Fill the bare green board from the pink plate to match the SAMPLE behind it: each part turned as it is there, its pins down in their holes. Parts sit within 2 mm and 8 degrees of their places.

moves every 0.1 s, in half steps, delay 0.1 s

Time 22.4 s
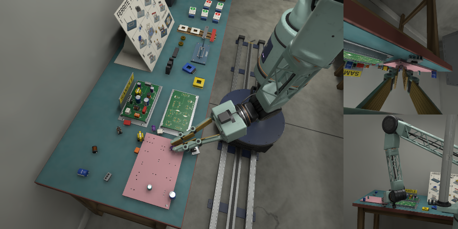C557 R520681340412538470532500405014e585534349

R501474536496518476500
R503482546494524468500
R503486546494524468500
R499490544494526468500
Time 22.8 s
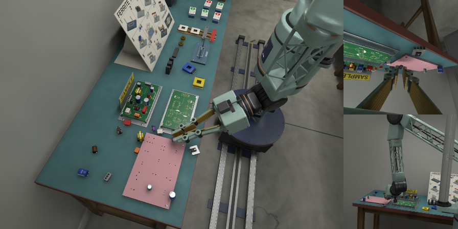C557 R521677347416550479519491402014e587519356

R501490544492526468500
R501492542490526468500
R501494542490526470500
R499494540490526470500
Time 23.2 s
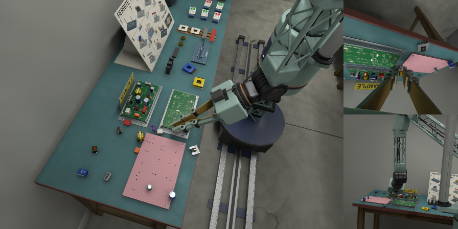C557 R521675356425565489499482402014e587503367

R499494540488526470500
R499496540488526470500
R499496540486524472500
R499496540486524472500
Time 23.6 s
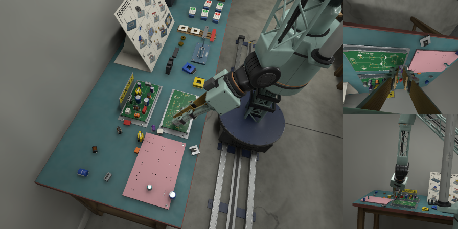C557 R521674364438578495477476406014e585492379

R499496540486526474500
R499498538486526474500
R499500538486526474500
R497498538486524474500
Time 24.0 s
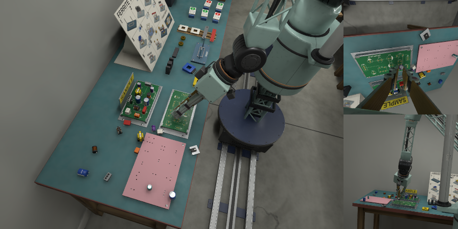C557 R521674372452587497456472414014e581485391

R497498538484524474500
R497500538484526474500
R497502538484526474500
R499500538484526474500
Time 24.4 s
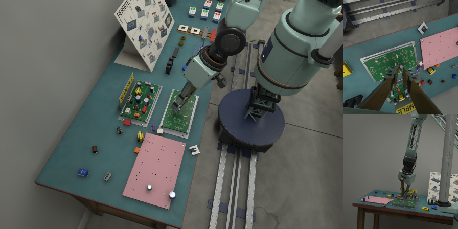C557 R520673379467594494437473428014e576481404

R499500538484524474500
R499502536484524476500
R499502538482526476500
R497504538482526476500
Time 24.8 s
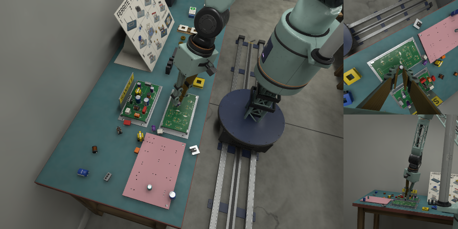C557 R520673387481597487421477443014e569479416

R499504538482524474500
R499506536482524474500
R499506536484524476500
R499506536482524476500
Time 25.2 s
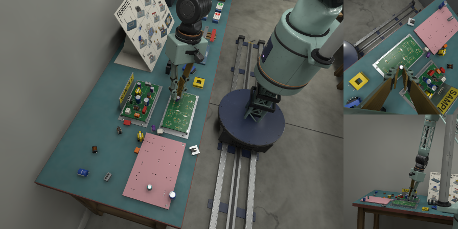C557 R519674395495597477409486461014e561481428

R498506534482524478500
R498508530484520480500
R498508522488516484500
R498506514492510490500
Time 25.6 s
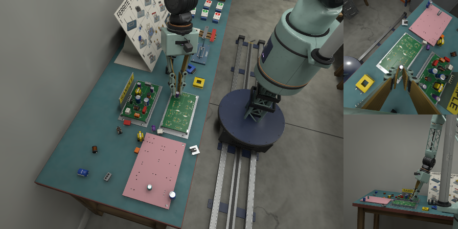C557 R519676401505594466403497477014e553484440

R500504508496506494500
R502504504
hold
hold
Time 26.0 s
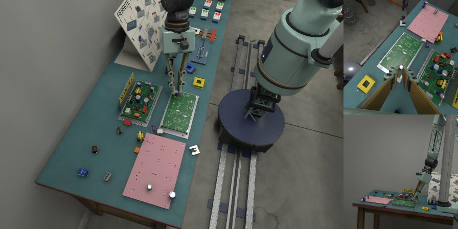C557 R519676403507593463402500481014e550486444

hold
R500504500
R500508500
R500510500
R500510500
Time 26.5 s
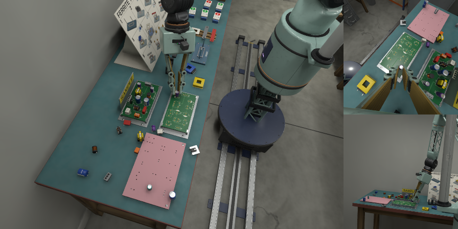C557 R519677403507593463402500481014e549487443

R500508500
R500506500
hold
hold
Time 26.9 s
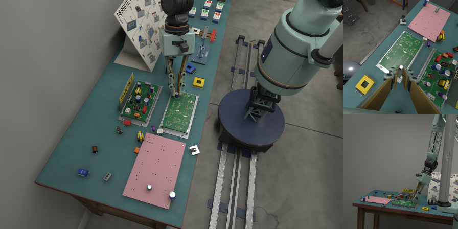C557 R519679403507593463402500481014e548488443

hold
R500502500
R500504500500500500510
R500504500500500500508
hold
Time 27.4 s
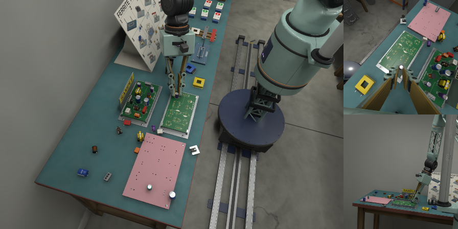C557 R519679403507593463402500481014e548489443

hold
hold
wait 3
R500486500500500500524
R500470500500498502500
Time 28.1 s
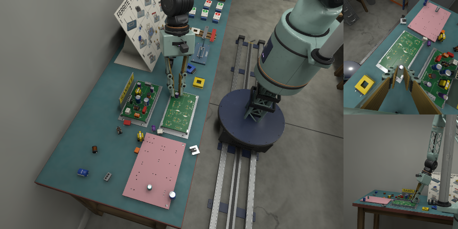C557 R519680403507593463402500481023e548489443

R498454494498490504500
R496452488498480508500
R494464482498470510500
R496478478496466512500
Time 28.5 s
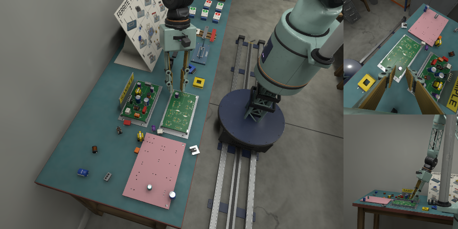C557 R518672402506593463403496474045e553483444

R492492476496464514500
R492494478496464514500
R492494478496464514500
R490496480494464514500
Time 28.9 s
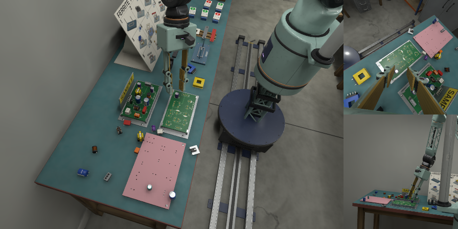C557 R517669397507593463414487451047e555481442

R492496478494464514500
R494496478496464516500
R494498476496464516500
R494498478496464514500
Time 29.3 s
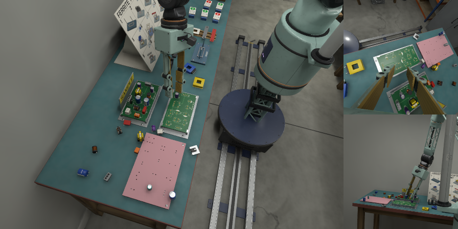C557 R516668393507592462431477431047e555482439

R492500480494464514500
R492500478494464514500
R492500478496464516500
R492500478496466514500
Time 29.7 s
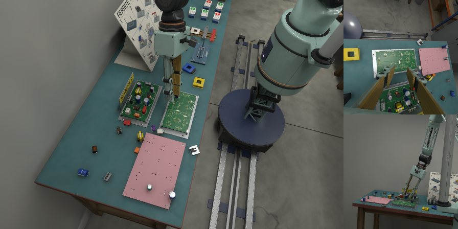C557 R514668388508592461454469417047e555483437

R494500478496466514500
R492500478494464514500
R492500476494464516500
R490500478496464516500
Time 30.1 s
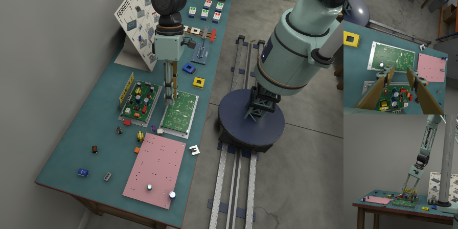C557 R513668384508592461480463409047e555484434

R492502478496464514500
R494502478496464514500
R492502478494466514500
R492502478494466516500
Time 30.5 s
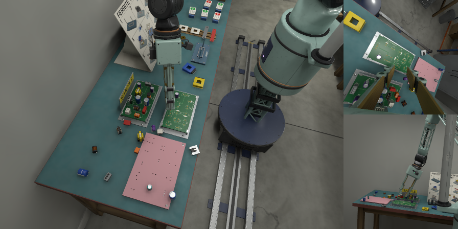C557 R511668379509592461508460409047e554486432

R492504478496464516500
R494504478496464514500
R492502478496464514500
R492504478496466514500
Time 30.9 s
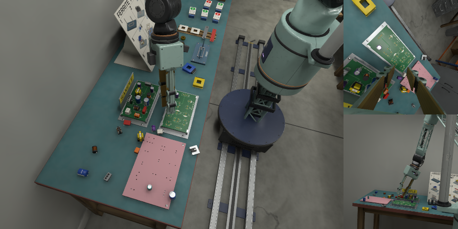C557 R510669375510592461536460415047e554488429

R494504478496466516500
R492504478494464516500
R492504478494464514500
R492504478496464514500
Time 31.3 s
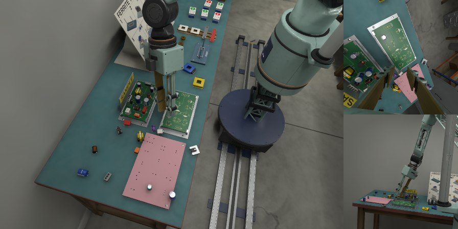C557 R508669370510592461560463429047e553489426

R494506478496466514500
R492506478496466516500
R492506478496464516500
R492506476496464516500
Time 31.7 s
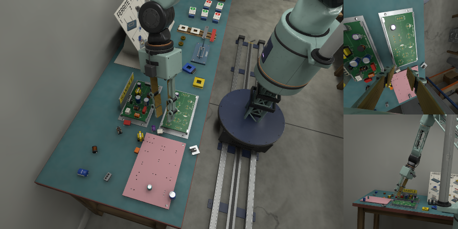C557 R506671366511592461579469448047e552492423

R492506478494464514500
R492508478494466514500
R494508478496466514500
R494510476496464516500
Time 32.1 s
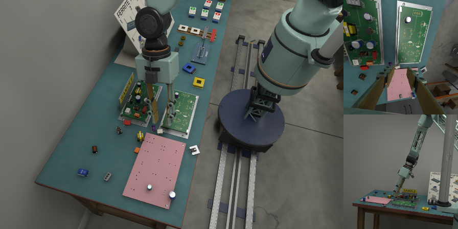C557 R505672361512592461593476472047e551494420

R492512478496464516500
R492514480496466514500
R494514482496472512500
R496514484496478510500
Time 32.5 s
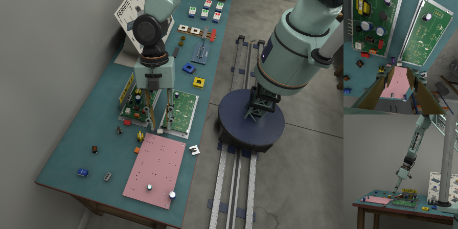C557 R503674357512592463599486497047e550497417

R498512492498486506500
R498510494498492504500
R498508498
hold
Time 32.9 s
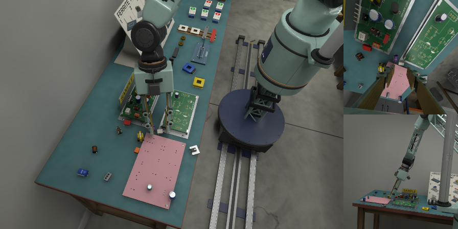C557 R502677354512592463599491509047e549500415

hold
hold
R502510500500502500480
R502520500
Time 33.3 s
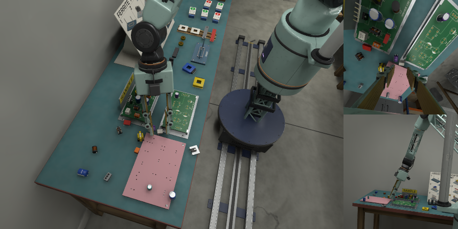C557 R502677354512592462599491509047e549500415

R502522500
R502516500
R502512500
R502510500
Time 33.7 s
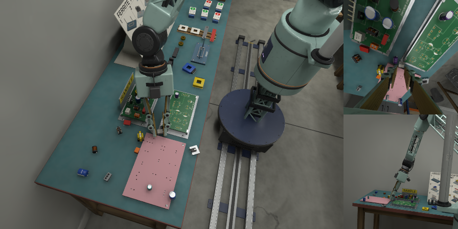C557 R503681354511592462599491508027e548503414

R500506500
hold
R500500500500500500473
hold
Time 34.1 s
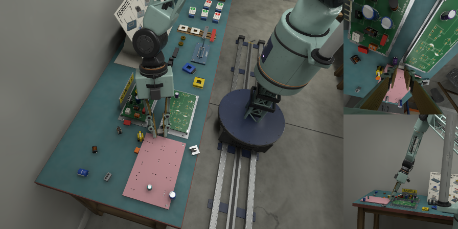C557 R503682354511592462599491508027e547503414

hold
hold
hold
hold
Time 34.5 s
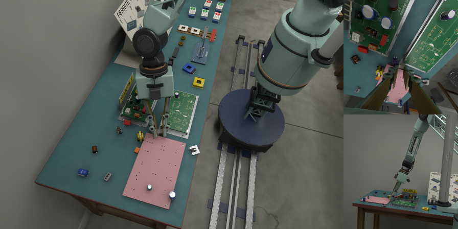C557 R503682354511592462599491508020e547503414

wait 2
R500486500502502500500
R500474498502506500500
R504468494506518502500
R506478490510528506500
R508484486510534508500
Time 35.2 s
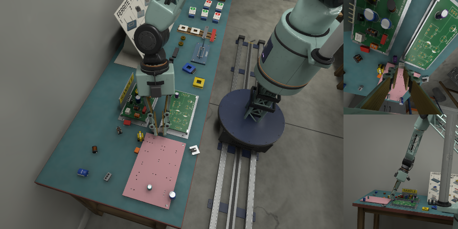C557 R503678354509592463600491503020e550500414

R508490486510536508500
R506492486508536506500
R508492486508536506500
R508496488506538508500
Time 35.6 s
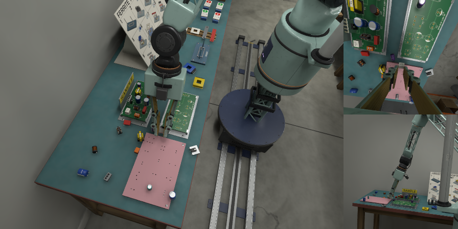C557 R504676351496595468597496477020e558494409

R508496486504536510500
R506496486504536510500
R508498486502536510500
R508500486500538510500
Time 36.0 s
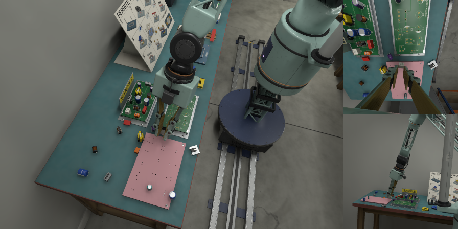C557 R506675348483595473588502453020e565490403

R510502488498536510500
R508500488496536510500
R510504490496536512500
R510504490494534512500
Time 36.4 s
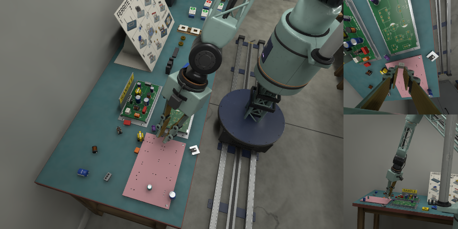C557 R507674345471593478572507431020e572489396

R504498480490534516500
R512508490490536512500
R508506486490534514500
R508508488488534514500
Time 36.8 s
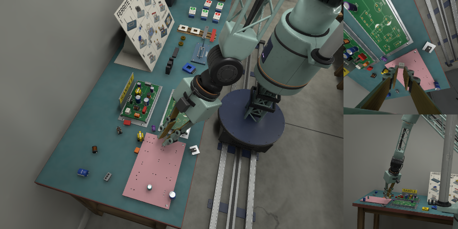C557 R509675342458589481553507415020e577491389

R508508488486532514500
R506506488488526512500
R504508490490520510500
R504510494492516506500
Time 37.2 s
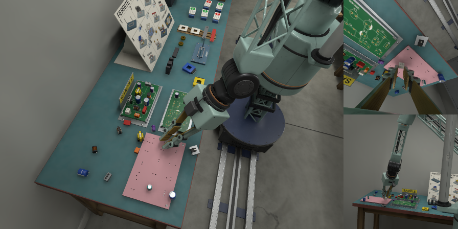C557 R510676340446583484532503405020e581494381

R502510496494512504500
R502510498
R500512498
R500512500
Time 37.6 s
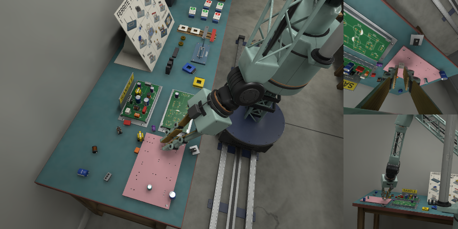C557 R511678339442581486524500403020e582497377

R500510500
hold
R500502500
hold
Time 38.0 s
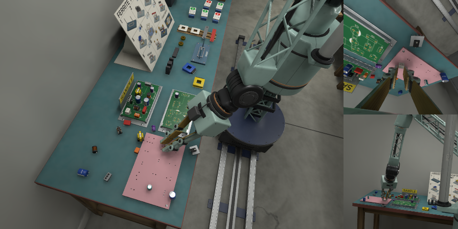C557 R511680339442581486524500403020e581499376

hold
R500500500500500500513
hold
hold
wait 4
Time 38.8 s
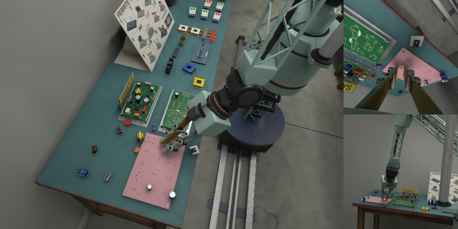C557 R511680339443581486524500403029e581499376

hold
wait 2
R500488500500500502514
R502476502498500506500
R506476502496500518500
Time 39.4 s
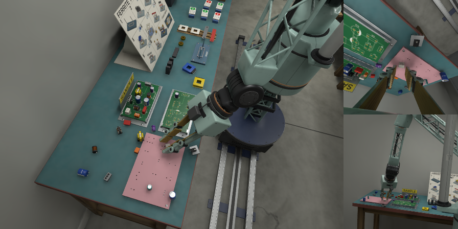C557 R511679339442580486524500403039e582498376

R508486502492500528500
R510496500493500536500
R510498502491502538500
R510502500491502538500
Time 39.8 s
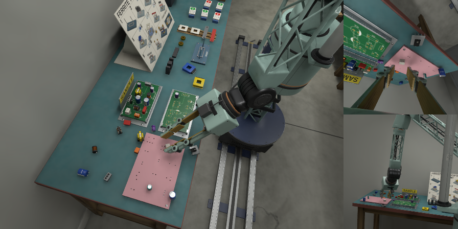C557 R512676340428567482524500403047e584501371

R510504502491502538500
R510506502493500540500
R510506502493500540500
R508508502493502540500
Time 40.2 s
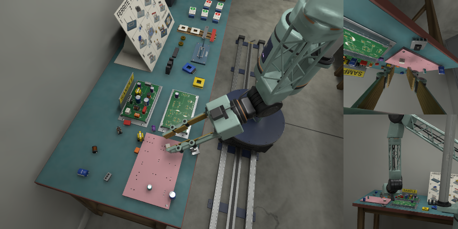C557 R514676340414547478524500403047e586516359

R508508502491502540500
R508510500493500536500
R508510502494500528500
R504508500496500520500
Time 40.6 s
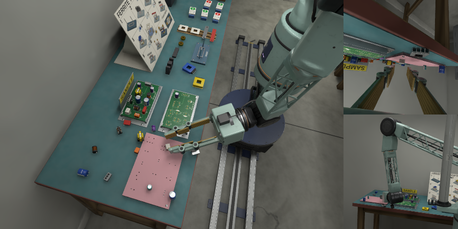C557 R516678340406525476524500403047e586538346

R502508500496502512500
hold
R500502500500500504500
hold
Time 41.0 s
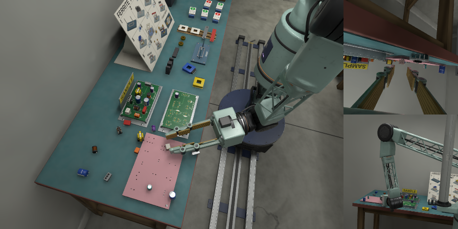C557 R516679340404518477524500403047e586547342

R500502500
hold
hold
R500510500498500502482
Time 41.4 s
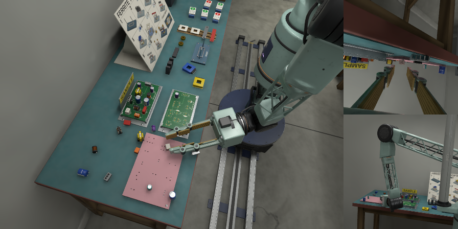C557 R516679340404517477524500403047e586548342

R500520500
R500524500500502502500
R500516500
R500512498500500500500
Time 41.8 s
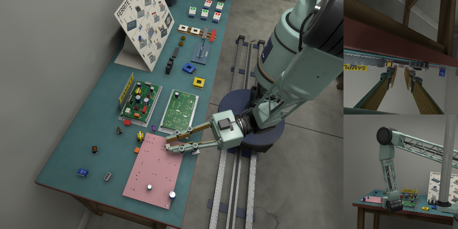C557 R516682340404516477523500403029e586552341

R500510500
hold
hold
R500500500500500500471
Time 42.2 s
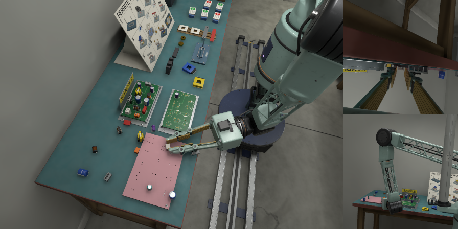C557 R516684340404516477523500403029e586555340

hold
hold
hold
hold
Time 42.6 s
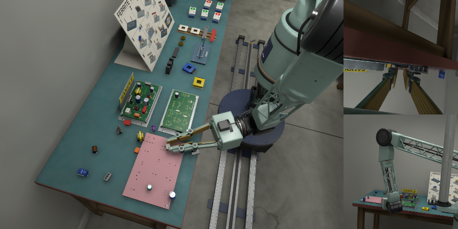C557 R516684340404516477523500403020e586555340

hold
R500486502500500496500
R498472504498502492500
R498468508496502480500
R496474512494504468500
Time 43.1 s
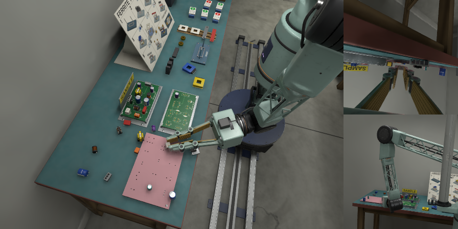C557 R516681341405519477523498403020e586550341

R496480518491506460500
R496484520491506458500
R496488518489506458500
R496490518489506458500
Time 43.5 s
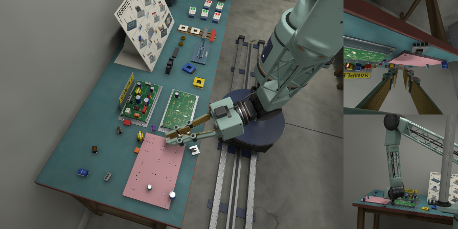C557 R515677344411540479517487402020e585528352

R496490520491508458500
R494490520491508456500
R494492520491506456500
R492492520491506456500
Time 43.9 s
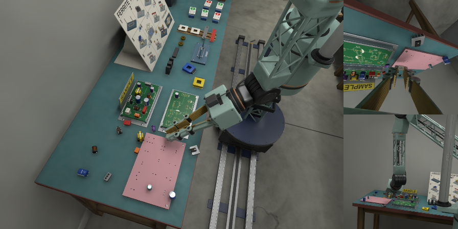C557 R515675348424561480506476403020e583508367

R492494520491506458500
R490494522491508458500
R490496522493506458500
R490496524495506456500
